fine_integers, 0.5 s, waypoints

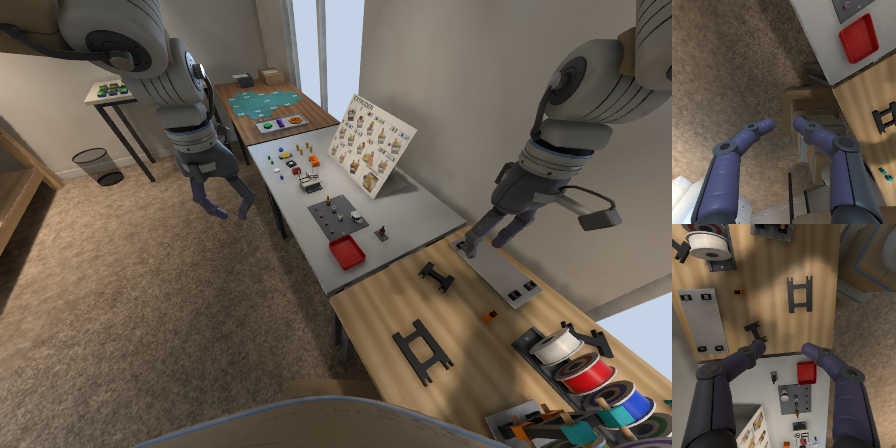R 330 -242 1103, -7 1 -100, -39 92 4, 42, tips 0 -30 146, 0 29 147. L 403 217 1092, 0 0 -100, 0 -100 0, 20, tips 0 19 146, 0 -18 147. Base. Camera 98 3 1406, 67 2 -74, 3 -100 0
33009,-24216,110260,6221,-30137,-377,4170,0,-2957,14602,0,2873,14687,40295,21725,109228,31413,-4,-26,2018,0,1865,14622,0,-1814,14678,0,0,0

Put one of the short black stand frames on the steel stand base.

32742,-38901,100451,10748,-28301,1318,4195,0,-3024,14631,0,2856,14694,40311,21648,109238,31416,-4,-9,1973,0,1831,14643,0,-1759,14720,11,5,4
